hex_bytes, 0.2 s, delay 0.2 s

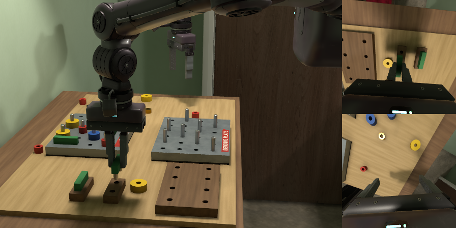R 31 404 1582, 0 100 0, -40 0 92, 110. L -108 438 970, 0 100 0, -99 0 12, 13. Base. Camera 523, 0 33 94, 100 0 0

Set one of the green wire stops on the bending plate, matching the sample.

8008008008008008000006026C07C3800800800FF0800800800
